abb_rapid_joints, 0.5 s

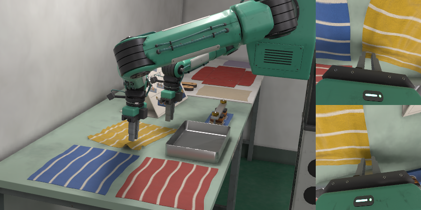R joints 46 49 -80 113 -126 79 74, 448 -224 51, 0 0 -100, -17 -99 0, 19. L joints 70 22 -106 93 -111 68 -111, 519 47 44, 0 -1 -100, -15 -99 1, 18. Torso joints 771. Base. Camera 57 1608 614, 23 -94 -26, -97 -25 6
T_ROB_R: MoveAbsJ [46.2,49.3,-80.0,112.6,-125.7,79.0,73.9], vmax, fine, tool0;
T_ROB_R: g_MoveTo 19.5;
T_ROB_L: MoveAbsJ [69.8,21.6,-105.7,92.6,-111.5,68.3,-110.9], vmax, fine, tool0;
T_ROB_L: g_MoveTo 18.0;
Set_torso [770.6];
Set_base [0.0,0.0,0.0];

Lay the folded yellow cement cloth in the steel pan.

T_ROB_R: MoveAbsJ [52.8,41.1,-76.7,100.7,-119.5,83.2,67.8], vmax, fine, tool0;
T_ROB_R: g_MoveTo 32.0;
T_ROB_L: MoveAbsJ [72.4,14.9,-103.3,93.0,-108.9,73.4,-106.0], vmax, fine, tool0;
T_ROB_L: g_MoveTo 42.8;
Set_base [0.0,0.2,0.0];
